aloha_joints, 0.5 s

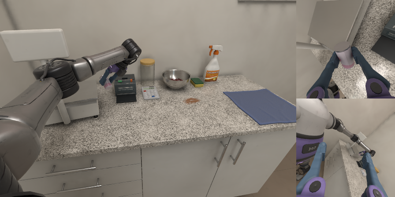R joints 49 27 -13 108 -48 88 -59, 367 -120 370, -43 90 -7, 81 42 41, 100. L joints 87 50 -80 55 -133 115 82, 530 615 170, -32 57 -76, 94 7 -34, 31. Torso joints 274. Camera 112 53 486, 69 50 -53, 59 -81 0
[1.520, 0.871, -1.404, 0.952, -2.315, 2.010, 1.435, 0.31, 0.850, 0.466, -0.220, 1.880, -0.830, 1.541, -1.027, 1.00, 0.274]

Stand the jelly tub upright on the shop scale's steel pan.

[1.634, 0.839, -1.773, 0.820, -2.377, 1.953, 1.561, 0.29, 0.852, 0.470, -0.224, 1.880, -0.826, 1.538, -1.030, 1.00, 0.275]
